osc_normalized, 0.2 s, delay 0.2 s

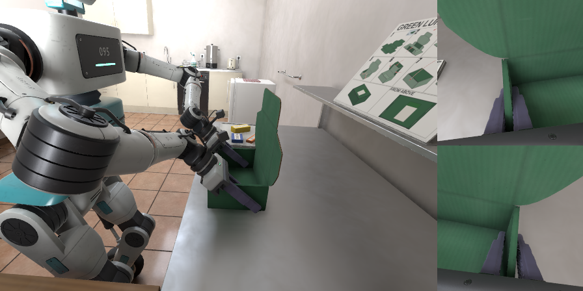R 572 -123 21, 77 -1 -64, 4 -100 7, 21. L 559 119 24, 77 2 -63, 3 -100 0, 9. Camera 479 -612 398, -2 92 -39, 100 5 5

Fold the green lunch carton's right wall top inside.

[-0.040, 0.004, 0.143, 0.027, 0.076, -0.011, 0.47, -0.035, -0.009, 0.113, -0.005, 0.079, 0.004, 0.47]
